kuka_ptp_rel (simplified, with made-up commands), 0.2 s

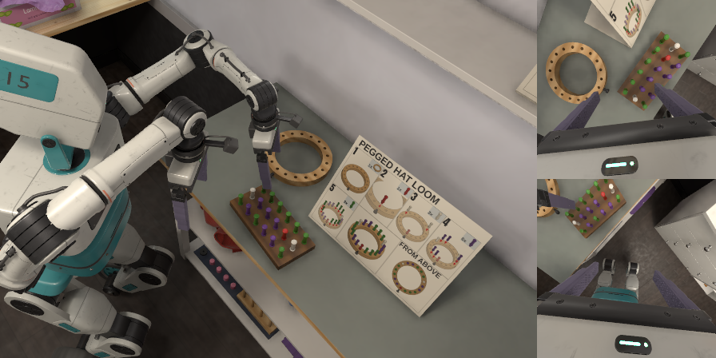R joints 149 10 -112 77 -32 97 -120, 372 -25 317, 0 0 -100, 0 -100 0, 128. L joints 118 45 -99 93 102 -93 47, 514 241 164, 18 0 -98, 0 -100 0, 128. Torso joints 213. Base. Camera 590 -592 1178, -6 61 -79, 98 19 8

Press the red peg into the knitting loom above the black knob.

L: PTP_REL {A1 0.10, A2 0.10, A3 -0.01, A4 0.14, A5 0.05, A6 -0.04, A7 0.04}
